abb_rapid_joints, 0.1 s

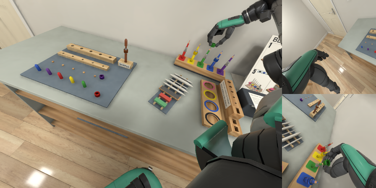R joints 110 79 -71 35 103 -91 -75, 441 -709 984, 5 -10 -99, 86 51 -1, 15, tips 15 31 124, 23 61 125, 7 62 125, -10 43 56, -22 41 51. L joints 147 48 -79 82 84 -114 45, 484 287 1290, 0 0 -100, -95 -30 0, 96, tips 15 12 123, 21 -106 124, 4 -106 125, -13 -107 122, -28 -104 102. Torso joints 172. Base. Head -32 39. Camera 164 -46 1211, 50 -42 -76, -52 -84 12
T_ROB_R: MoveAbsJ [109.7,79.2,-71.2,34.7,103.2,-90.6,-74.8], vmax, fine, tool0;
T_ROB_R: g_MoveTo 15.4;
T_ROB_R: Set_thumb [15.2,31.2,123.9];
T_ROB_R: Set_index [23.5,61.4,125.3];
T_ROB_R: Set_middle [6.5,61.8,125.3];
T_ROB_R: Set_ring [-10.0,43.3,55.7];
T_ROB_R: Set_little [-21.8,41.4,50.7];
T_ROB_L: MoveAbsJ [147.4,48.5,-78.9,81.5,84.1,-114.2,44.8], vmax, fine, tool0;
T_ROB_L: g_MoveTo 96.0;
T_ROB_L: Set_thumb [15.1,12.0,123.1];
T_ROB_L: Set_index [21.1,-105.7,124.2];
T_ROB_L: Set_middle [4.0,-106.2,125.3];
T_ROB_L: Set_ring [-12.5,-106.9,121.5];
T_ROB_L: Set_little [-28.1,-104.4,102.2];
Set_torso [172.3];
Set_base [0.0,0.0,0.0];
Set_head [-32.4,39.1];

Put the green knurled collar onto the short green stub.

T_ROB_R: MoveAbsJ [105.9,80.5,-71.4,36.3,106.3,-88.2,-75.3], vmax, fine, tool0;
T_ROB_R: g_MoveTo 0.4;
T_ROB_R: Set_thumb [16.0,39.3,121.6];
T_ROB_R: Set_index [22.7,57.2,124.0];
T_ROB_R: Set_middle [6.3,58.0,123.6];
T_ROB_R: Set_ring [-10.3,42.7,56.0];
T_ROB_R: Set_little [-21.4,41.5,50.7];
Set_head [-32.4,39.0];
